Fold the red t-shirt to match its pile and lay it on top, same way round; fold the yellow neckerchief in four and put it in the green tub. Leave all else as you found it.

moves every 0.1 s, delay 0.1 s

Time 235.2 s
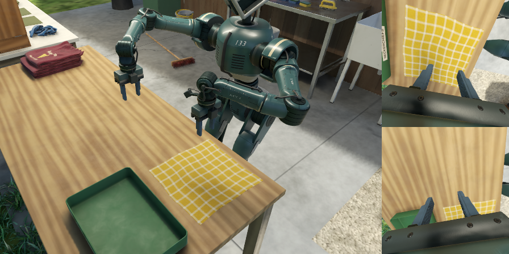C538 R437666516499600500578501562055e450606589 L513676470500600500577499563055e584632442

B500530500
B500530500
B500528500
B500528500
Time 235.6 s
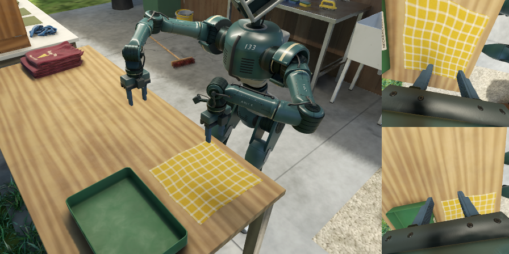C538 R444666506499600500578501562055e458606580 L521676460500600500578499563055e591632433

B500526500
B500526499
B500525499
B500524500
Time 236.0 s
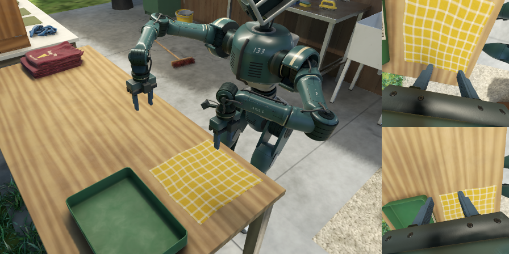C538 R451666497499600500578501562055e464606571 L527676452500600500578499563055e598632424

B500523500
B500522500
B500521500
B500520500
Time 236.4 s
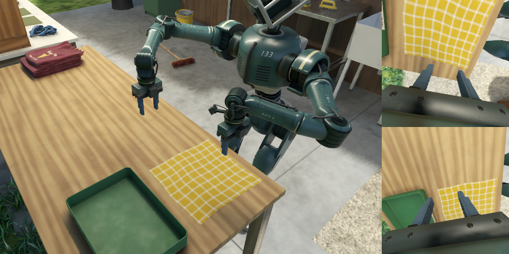C538 R457666490499600500578501562055e470606564 L533676444500600500578499563055e604632417

B500519500
B500518500
B500518500
B500516500
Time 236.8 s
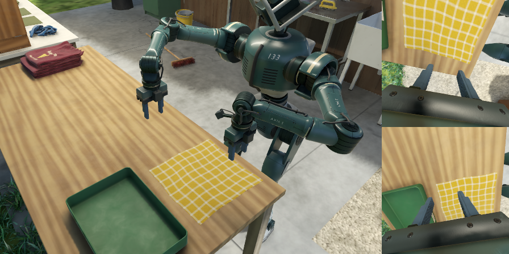C538 R462666484499600500578501562055e475606558 L538676438500600500578499563055e609632411

B500515500
B500514499
B500513499
B500512500
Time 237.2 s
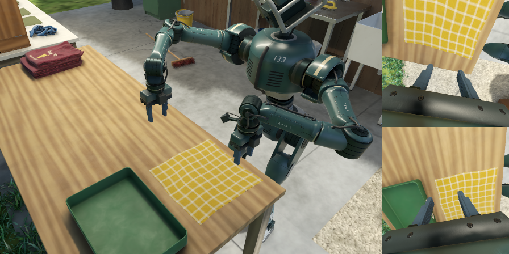C538 R466666479499600500578501562055e479606553 L542676433500600500578499563055e612632406

B500511500
B500510500
B500509500
B500508500
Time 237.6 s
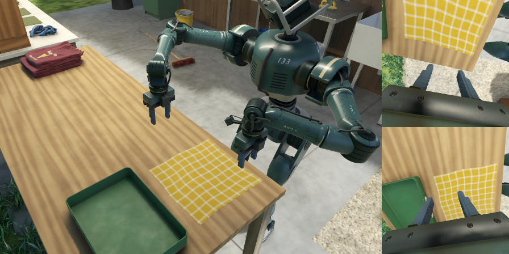C538 R469666475499600500578501562055e482606550 L545676429500600500578499563055e615632402

B500507500
B500506500
B500504500
B500503500
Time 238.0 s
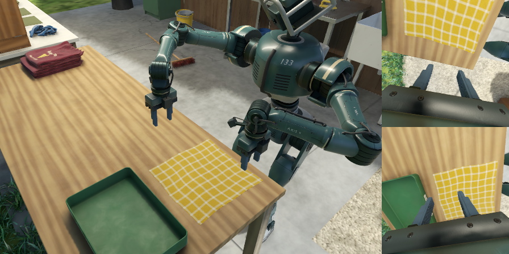C538 R471666473499600500578501562055e483606548 L547676427500600500578499563055e617632400

hold
hold
hold
R502504503 L498503501
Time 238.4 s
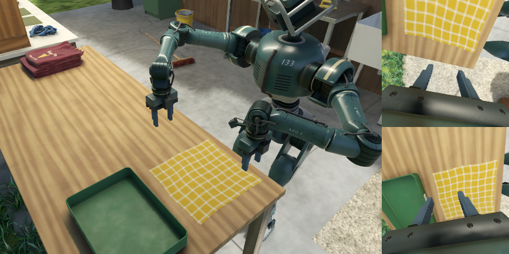C538 R471666473499600500578501562055e484606548 L547676427500600500578499563055e617632400

R506510506 L496506502
R509517510 L493511504
R511521512500500500497 L491515505500500500497
R513526515 L490519506
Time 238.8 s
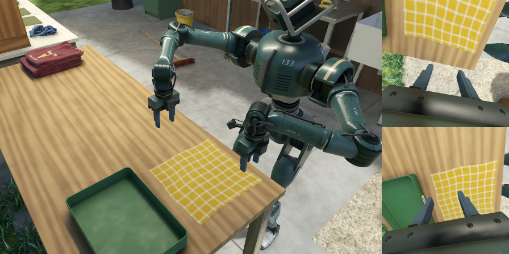C538 R474671476499600500578501562055e482608551 L545679428501600500578499563055e614634401

R514530515 L489521506
R515533515 L489524506
R513533514 L490526505
R512533513 L491526504
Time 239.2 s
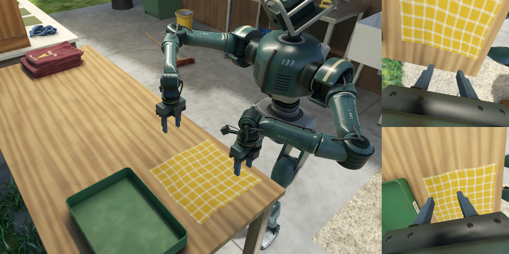C538 R480684482499600500578501562052e480613557 L541688431501600500578499563052e610639402

R511533512500500499496 L492527504500501501497
R510533511e498511503 L492527504
R510534510 L492528503500500500496
R509534508 L493529503
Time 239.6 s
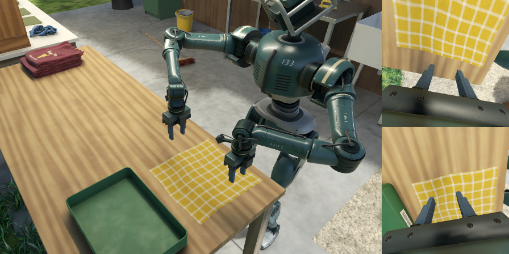C538 R484698487500600500579500562048e479618558 L537700432500600500578500562046e607644404

R507535507500499500500 L494530502
R506535506 L495530501e495510504
R506535505 L496530501
R504532503 L496528501499501501500
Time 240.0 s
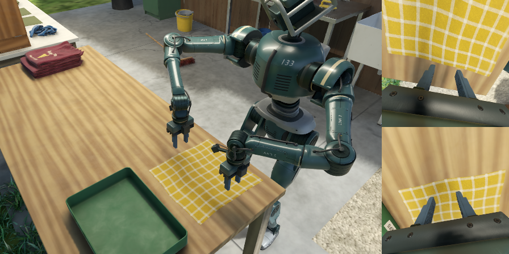C538 R488712490500600500578500562048e479626557 L535712433501600500578499563046e604649406

R503528502 L497526500
R502522501 L498521500500500500500
R501515501 L499515500
R500507501 L499507500
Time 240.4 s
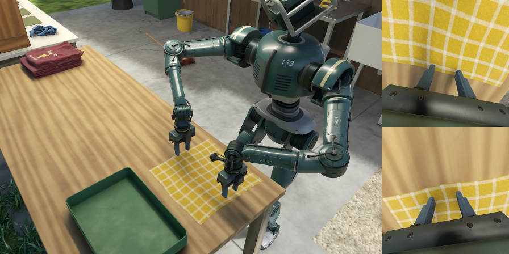C538 R489723491500600500578500562048e479631556 L534722433500600500578500562046e603653408

hold
R500500500
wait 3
R500502500 L500502500
R500506501501501500500 L501506500
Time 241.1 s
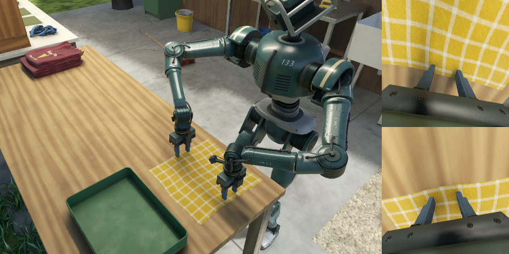C538 R489725491500600500578500562048e479631556 L533724433500600500578500562046e603654408

R501509501 L501509500
R501509501 L500510499
R500507500 L500508500
R500505500 L500505500
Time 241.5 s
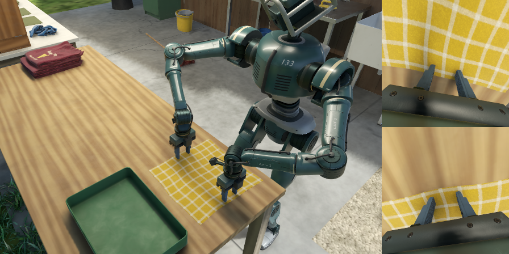C538 R489728491500600500579500562048e479633554 L534727433500600500578500562046e603655409

R500505500500500500497 L500505500
R500505500500500500496 L500505500500500500500
R500504500500500501509 L501504500
R499503500
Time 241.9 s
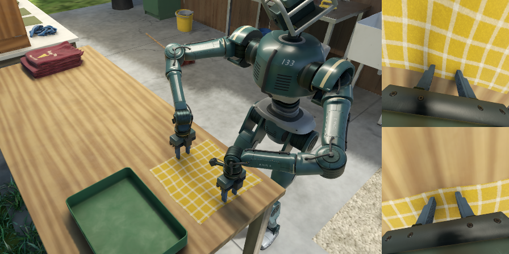C538 R490728491501600501579499562044e479633554 L534727433500600500578500562046e603655409

L500503500
hold
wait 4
R500503501500500500490 L500503500500500500490
L500503500500500500490
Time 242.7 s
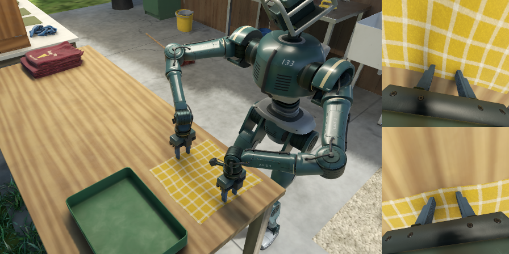C538 R489728491500600501579499562046e479633554 L534727433500600500578500562044e603655409

hold
hold
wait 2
R499503500500500500493 L501503500500500500493
hold
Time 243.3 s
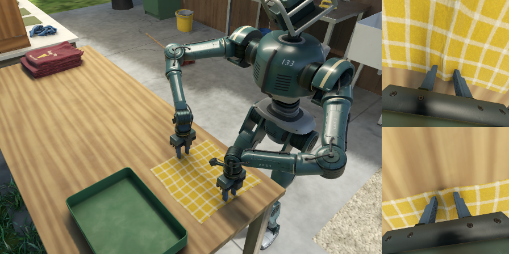C538 R490728491500600501579499562036e479633554 L533727433500600500578500562036e603655409

hold
L500504500
R499503500500500501490 L500504500500500500492
R499503500500500501490
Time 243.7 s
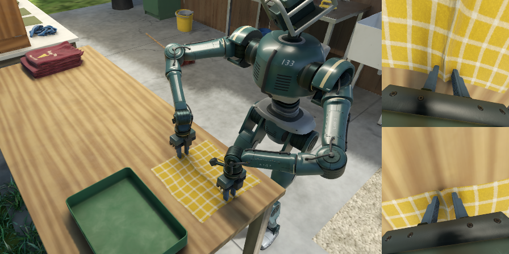C538 R490728491500600501579499562025e479633554 L534727433500600500578500562025e603655409

hold
L501503499
R499503500500500500493 L501503499500500500491
hold
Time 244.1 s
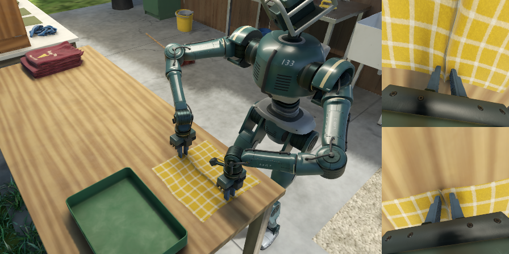C538 R490728491500600501579499562013e479633554 L534727433499600500579500562013e603655409

hold
L500504500
R499503500500500500493 L500504500500499499494
R499503500500500500493 L500504500500500499494
L500503499500500500495
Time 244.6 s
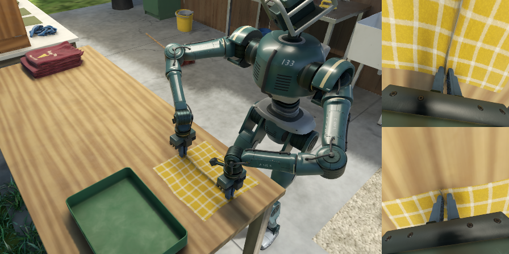C538 R489728491500600500579499562003e479633554 L533727433500600500578500562004e603655409

R499504501500500501495
hold
R500503501 L501504500
hold
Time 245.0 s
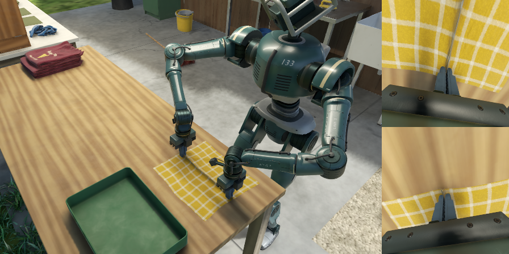C538 R489728491500600500579500562002e479633555 L533727433499600500578501562002e603655409

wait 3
R499499500 L501500500
R499495500 L501495500
R499487499500499500500 L500488499
R499481498 L500481498
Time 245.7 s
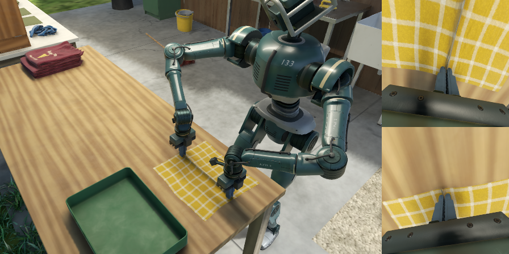C538 R489725491500600500578500562002e479632555 L534725433500600500578500562002e604655408

R498478497 L500477498
R497476496 L499475497500500499500
R497475494 L499475496
R497475493499500500500 L499475495499500500500
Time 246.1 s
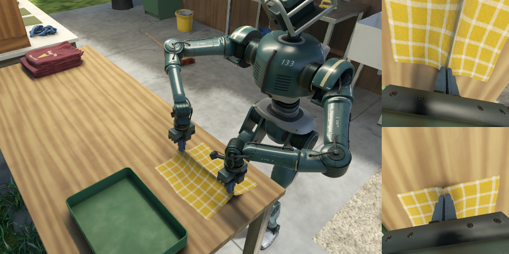C538 R488715489500600500578500562002e479627556 L533714432500600500578500562002e604650407

R497476492 L499476493499500501500
R496475490499500501500 L497475490499500502500
R496475488499500502500 L496476488499500502500
R496476486498500502500 L495476486498500501500
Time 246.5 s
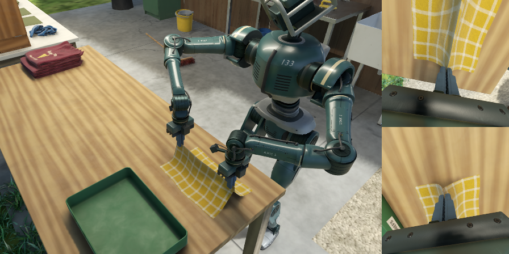C538 R486705485498600499578502562002e479622556 L532704428498600499578503562002e605646405

R495477485499500502500e503486491 L494477484498500501500
R494479484499500502500 L493479484498500502500e501486497
R493481483498500502500 L493482483
R493483483498500503500 L493483482498500502500
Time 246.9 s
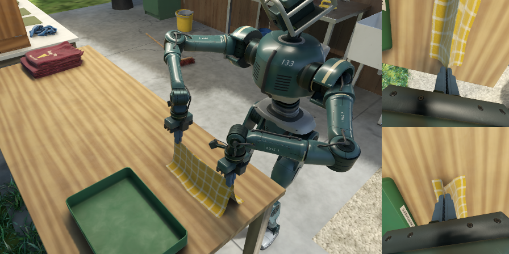C538 R484696478496600496578506562002e480617552 L529695421496600496578506562002e605640404

R491485482497500503500 L491485482498500503500
R490486480497500504500 L490486480497500504500
R489487479497500504500 L489486479497500504500
R488487477497500504500 L488487477496500504500
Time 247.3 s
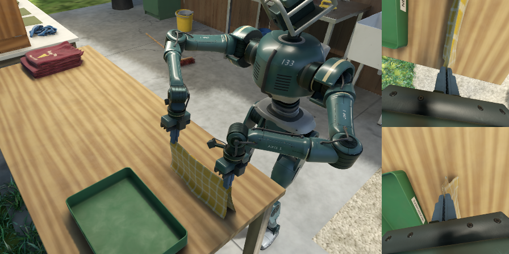C538 R480690470491599493578512562002e482615547 L525689413491599493578512562002e605638403

R487488477497500504500 L487489476496500504500
R486491476497500504500 L486491476496500504500
R485494477496500504500 L485494477497500504500
R484497478496500504500 L484497478497500504500
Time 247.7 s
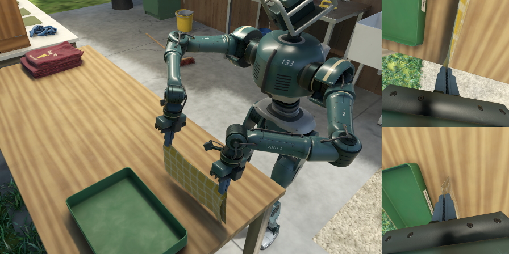C538 R474686460485598488577519561002e484615540 L519685403485598488577519561002e602636404

R483499478496500505500 L483499478496500504500
R483500479496500505500 L483500479496500505500
R484500481496499505500 L484501480496500505500
R486501483497500504500 L486502483497500504500
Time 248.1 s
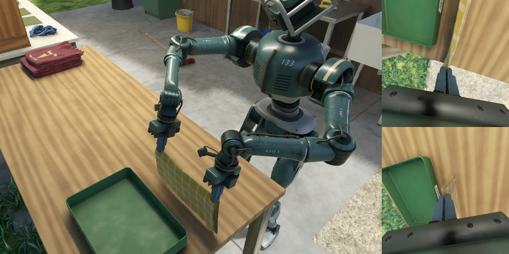C538 R467685452479596483575527560002e486617535 L512685395479596484576527560002e599636405

R489502487498500503500 L489502487497500503500
R492501491498500502500 L493502492498500502500
R495500496 L496501496
hold
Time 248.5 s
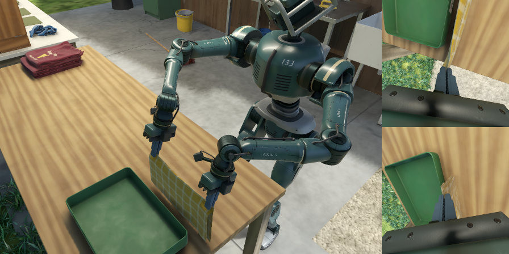C538 R463686448476595481574531560002e487619532 L508685391476595481575530559002e597637406

hold
hold
hold
hold
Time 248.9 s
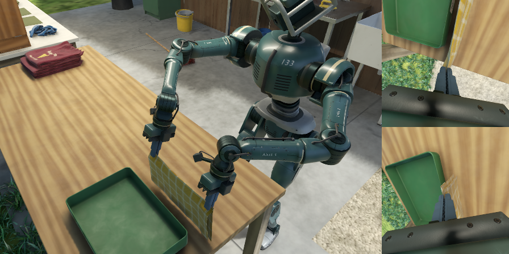C538 R463686448476595481574531560002e487619532 L508685391476595481575530559002e597637406

hold
R500500500
hold
hold
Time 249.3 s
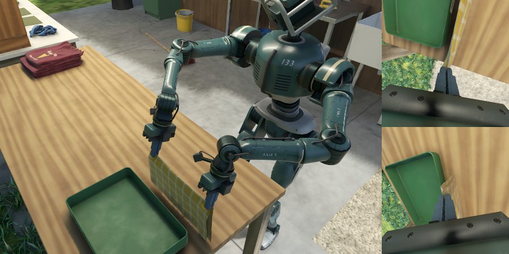C538 R463686448476595481574531560002e487619532 L508685391476595481575530559002e597637406

hold
hold
hold
hold
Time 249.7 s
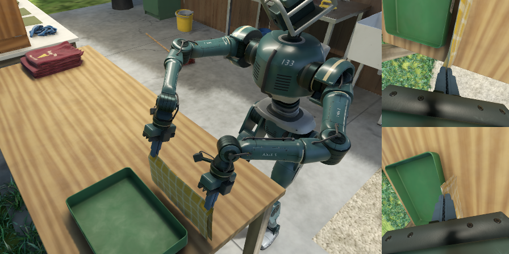C538 R463686448476595481574531560002e487619532 L508685391476595481575530559002e597637406

hold
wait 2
R502502501 L502501501499500501500
R504504503499500501500 L504503503e506497497
R506506505498500502500 L506506505499500502500e510500496
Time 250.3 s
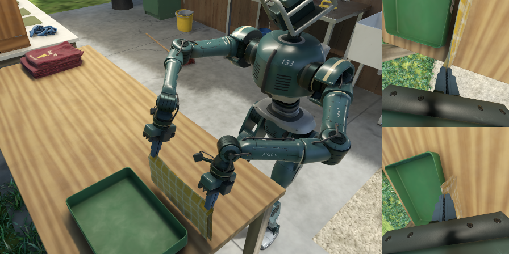C538 R464687448476595481574531560002e487619532 L509686391476595480574531559002e598636406

R507507507498500503500 L507506507498500503500
R509509508498500503500 L510509508497500503500
R511510509497501503500 L511510509498500503500
R512510509497501503500 L511510509498500503500
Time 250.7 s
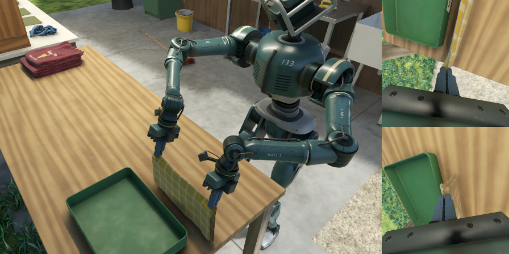C538 R467690451472593478573535558002e485618537 L512689394472593477573536558002e604638404

R511510510497500504500 L511510509497500504500
R511511509497500504500 L511511510497500504500
R512511510497500503500e498497505 L512511510497500503500
R512511509497500503500e498499505 L512511510497500503500
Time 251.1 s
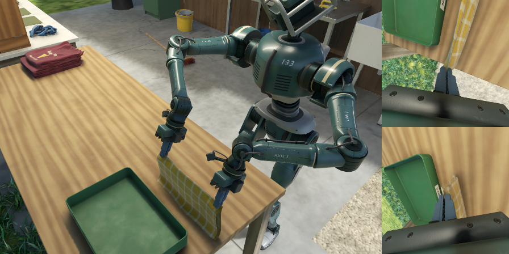C538 R472694455467591474571542556002e483618540 L517693398467591474571542557002e611641402

R511510509497500504500e498500505 L511511510497500503500
R512512510497500504500 L511512509497500504500
R511511509497500503500 L511511509497500504500
R511512509498500503500 L512511509497500503500
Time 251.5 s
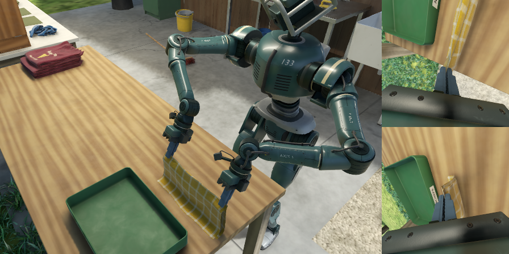C538 R477699459462588470569548554002e483618542 L522698402462588470569548555002e617644402

R511512509498500504500 L511511509497500503500
R511512509497500504500 L510512509498500504500
R511512508497500503500 L510512509498500504500
R510512509497500503500 L511512509497500503500
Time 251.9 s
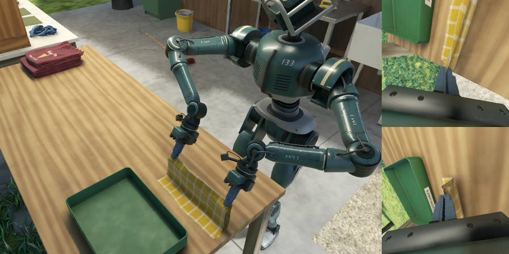C538 R482704463458584467566553552002e482621543 L527703406458585467566553553002e622646402

R510512509497500504500 L511513509497500503500
R510513508497500504500 L510513508497500503500
R510513508497500503500 L510513508497500503500
R510513508497500503500 L510513508497500504500
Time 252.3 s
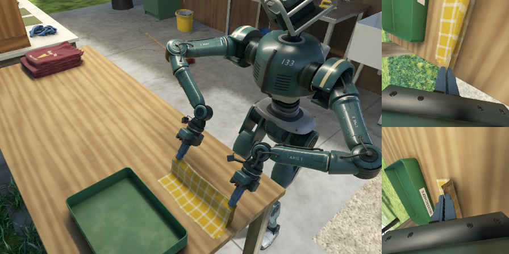C538 R486709466454581464563559550002e482626544 L531708409454581463563559551002e626650403

R510513508498500503500 L510513508497500504500
R510514507498500503500 L509514508497500503500
R509515507498500503500 L509515508498500502500
R509515508497500503500e502511496 L509515507498500503500
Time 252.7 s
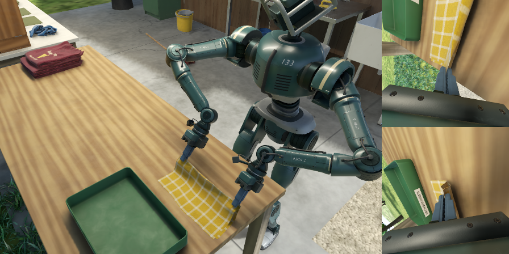C538 R490715469450578461561563548002e482632543 L535714413450577460560564548002e630654404

R509514507497499503500e502511497 L509514507498500503500
R509514507498499503500 L509514507497500503500
R509514508498500503500 L509513508497500503500
R509512508498500503500 L509512508498500503500
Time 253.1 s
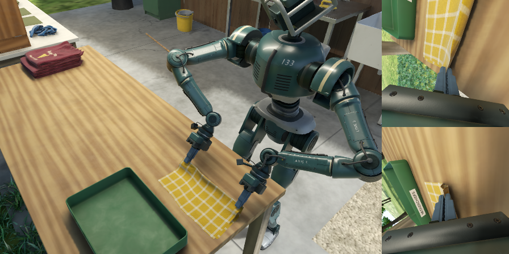C538 R494721472447574458558567546002e483637542 L539720416447574458557568546002e633657406

R508510507498500503500 L509510507498500502500
R506507505 L507507505
R505505504499500501500 L504505504499500501500
L502502502
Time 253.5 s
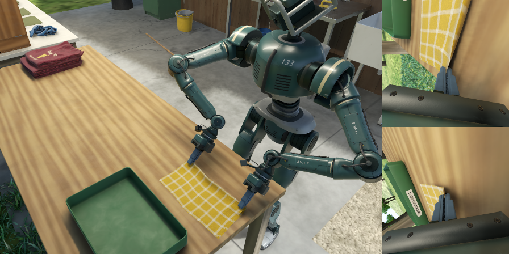C538 R497725475445571457556570545002e484641542 L543724418445571456556570544002e635659407

R501501501
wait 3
L500500499
hold
L500500499
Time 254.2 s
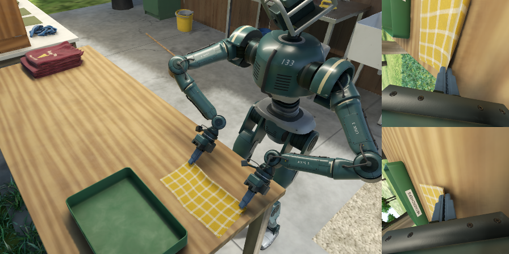C538 R498725475445571456555570544002e484641542 L543724418445571456555570544002e635660407

hold
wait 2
R499498499500500500510 L499498499500500500510
R498496498499500500520 L497496498499501501520
R497496497 L496496497
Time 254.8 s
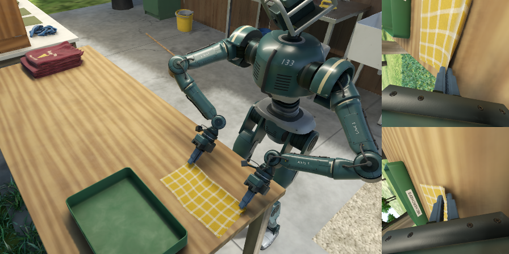C538 R497724475445571456555571544017e484641542 L542723418444570456555571544012e635659407

R497496497 L497496497
hold
R499499500
hold
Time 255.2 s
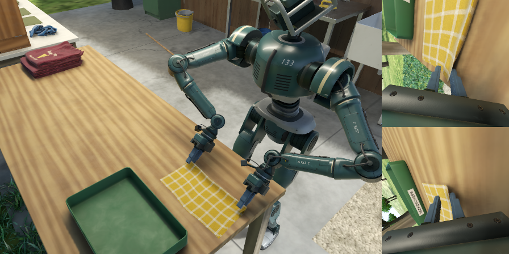C538 R497723474445571456555571544022e483640542 L542722417444570456555571543022e635659406

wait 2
R504499503501500499500 L504499504501500499500
R509497508502500498503 L509497508502500497503e501495498
R514494512503500497500 L515495513504500496500e504492497
R517492513504500495508 L517492514505499495505
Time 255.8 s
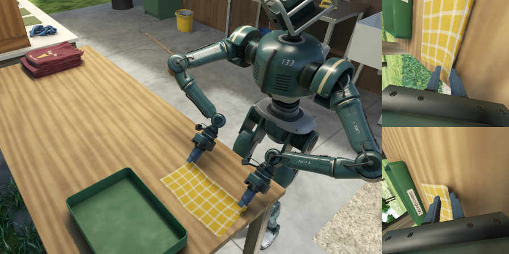C538 R499722476446572457557569545025e483639543 L544722419446572457557569545025e636657406

R514490512507501493500 L513490513507499492500
R510487509509501491505e496481504 L507488511508500490505
R506484507509500489500e496475506 L503485510509500489500
R504483507509500488506 L500483512510500488506
